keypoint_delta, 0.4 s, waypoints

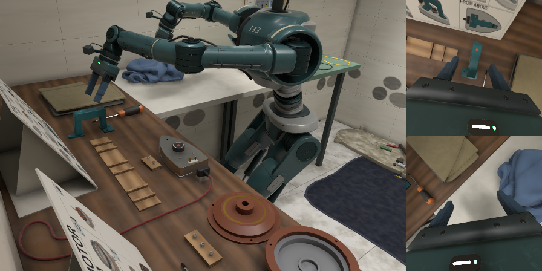R -208 377 1432, -48 87 -4, -8 0 100, 100. L -351 420 1030, -40 86 -31, -60 1 80, 70. Base. Camera 558, 2 48 88, 100 -4 0

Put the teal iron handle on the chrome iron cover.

R500500500 L486553493510499486487500515 B500500500
